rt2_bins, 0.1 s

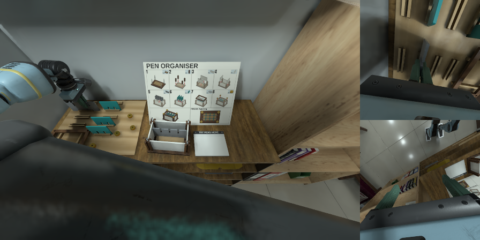R 290 -321 359, 0 0 -100, 0 100 0, 110. L 458 631 52, -1 0 -100, -96 -26 1, 4. Base. Head 15 53. Camera 142 19 541, 58 15 -80, 26 -97 0

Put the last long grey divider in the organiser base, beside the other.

0 128 128 128 128 128 128 0 128 128 134 128 128 128 255 128 128 128 128 128
